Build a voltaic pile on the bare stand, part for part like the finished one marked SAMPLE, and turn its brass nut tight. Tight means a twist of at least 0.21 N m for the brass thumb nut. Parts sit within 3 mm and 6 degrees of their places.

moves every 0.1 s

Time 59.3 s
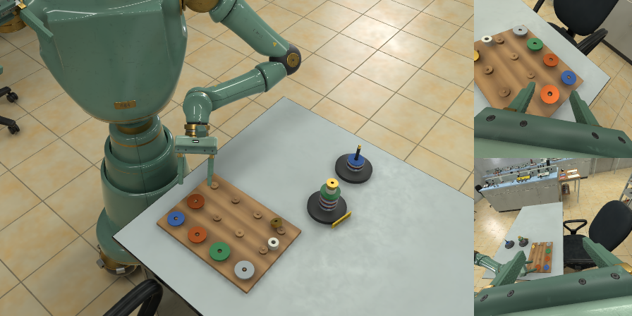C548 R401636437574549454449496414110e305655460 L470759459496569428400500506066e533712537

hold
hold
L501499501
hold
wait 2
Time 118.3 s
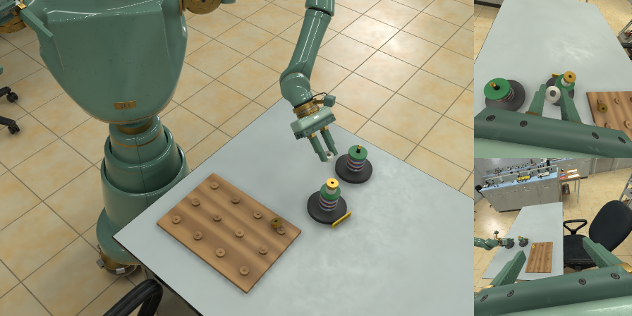C548 R401636437574549454449496414110e306656460 L563745473547566441422500437026e552654550

L534503527500481500500
L534503527500480500500
L533503527501480500500
L532503526501481500500
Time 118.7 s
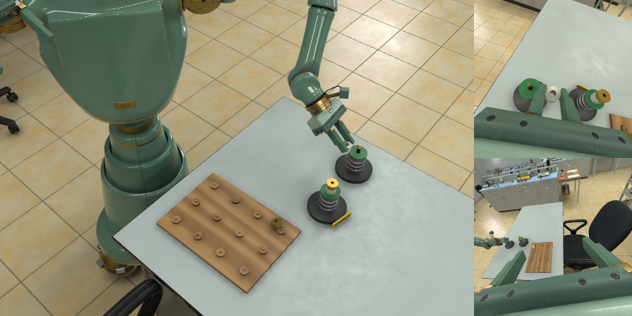C548 R401636437574549454449496414110e306656460 L577746484561566457442500418026e552652551

L529502525501482500500
L523501519500486500500
L515501513500491500500
L507500507500495500500
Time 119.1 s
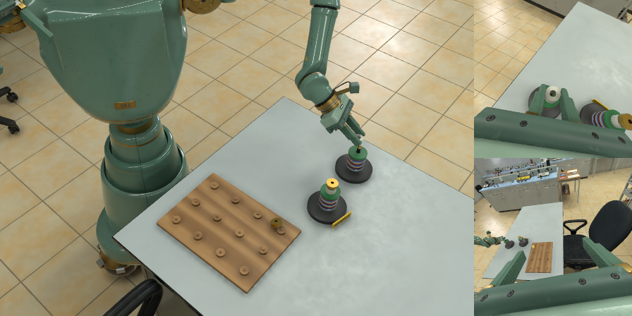C548 R401636437574549454449496414110e306656460 L586746491568566468458499409026e552651551

hold
hold
hold
L502503497
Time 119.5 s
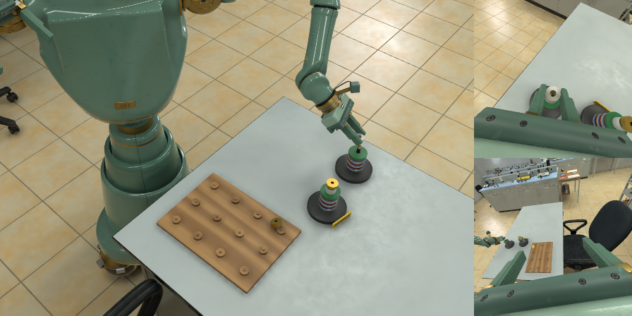C548 R401636437574549454449496414110e306656460 L586746491568566469459500409026e552651551

L505506495
L504508496
L501510498
L499513500
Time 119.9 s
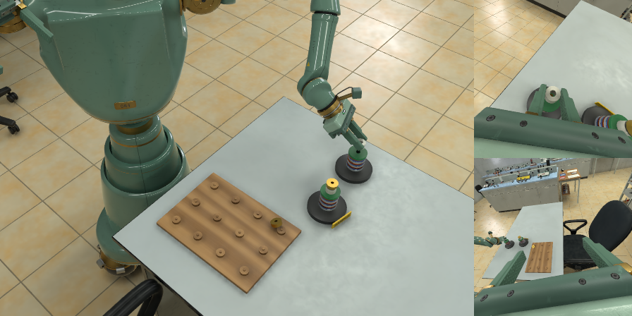C548 R401636437574549454449496414110e306656460 L588751489568566469459500409026e552656551

L500514501
L500513500
L500510500
L500506500
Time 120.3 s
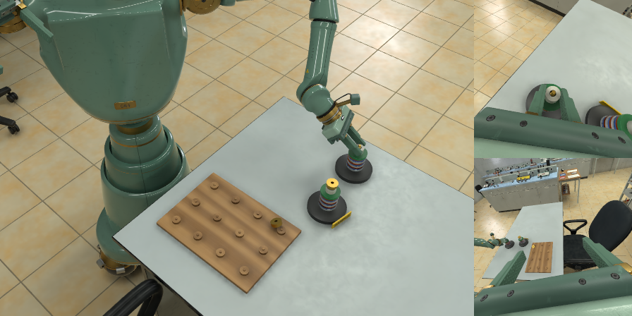C548 R401636437574549454449496414110e306656460 L588756489568566469459500409026e552662551

hold
hold
hold
L500500501500500500518
hold
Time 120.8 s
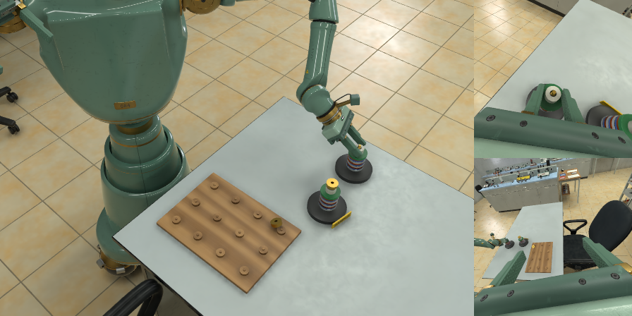C548 R401636437574549454449496414110e306656460 L588756489568566469459500409044e552663551

L500500500
hold
L498499500
L494495503
L487490506
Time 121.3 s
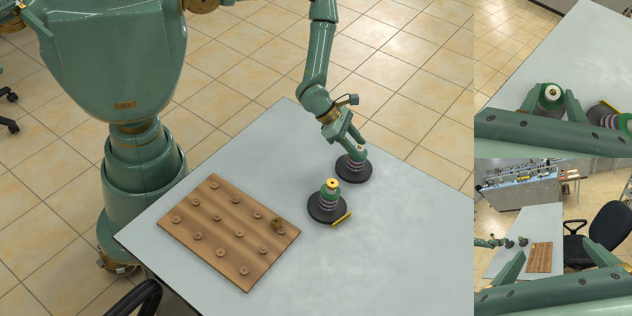C548 R401636437574549454449496414110e306656460 L587755490568566469459500409044e552662551

L476485506497497503500
L467482503492492506504
L466487493485485511500
L469494483479479516500
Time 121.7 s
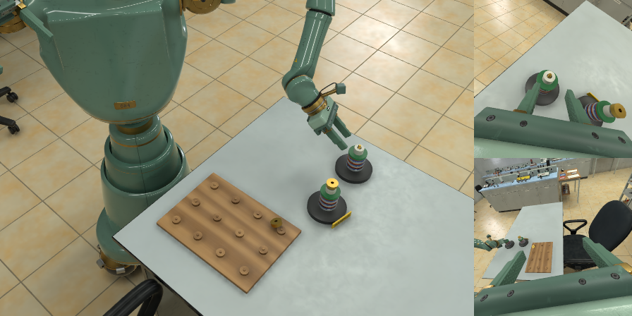C548 R401636437574549454449496414110e306656460 L575749490566568469470486406048e552655551

L472499477476476519500
L474500476476475519500
L475500476477474519500
L475501477478474519500
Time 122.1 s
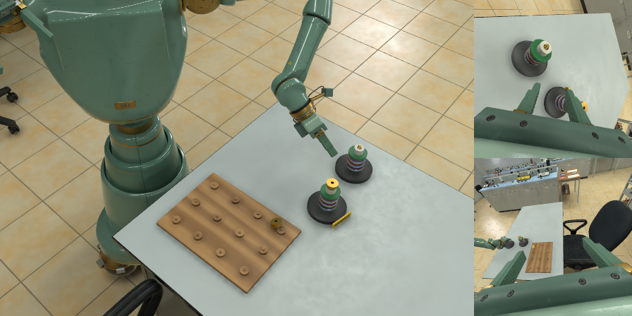C548 R401636437574549454449496414110e306656460 L563749480558574467514451414048e552662551

L475501476479474519500
L475500476480473520500
L475500477481472520500
L475500477482472520500
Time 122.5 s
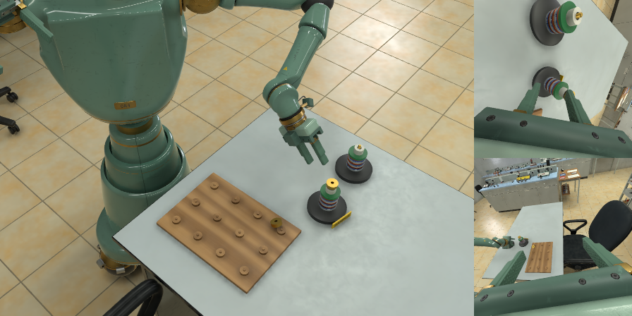C548 R401636437574549454449496414110e306655460 L552749470549580465560440447048e552673548

L475501476483472520500
L474502476483471520500
L473504475484471520500
L473507475485471520500
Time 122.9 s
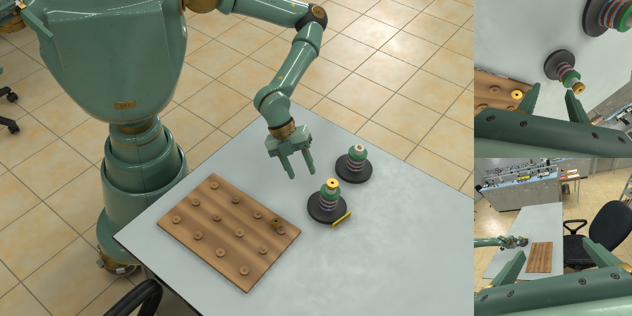C548 R401636437574549454449496414110e306655460 L541751460540585464589455493048e548687544

L472512473486470520500
L471517472487470520500
L470519473488471519500
L473518476490474516500
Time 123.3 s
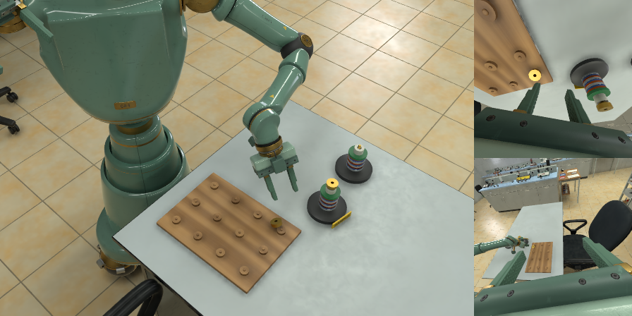C548 R401636437574549454449496414110e306655460 L529758448530588464591485540048e539704535

L480513481493481512500
L487508488496488508500
L494504495498494504500
hold
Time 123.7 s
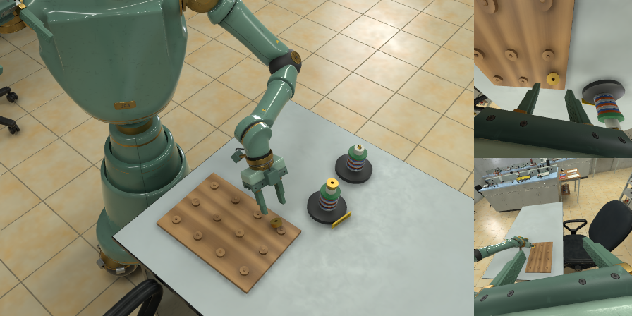C548 R401636437574549454449496414110e306655460 L522762442527589464581500559048e532712531

hold
hold
hold
L501504499
L502510497
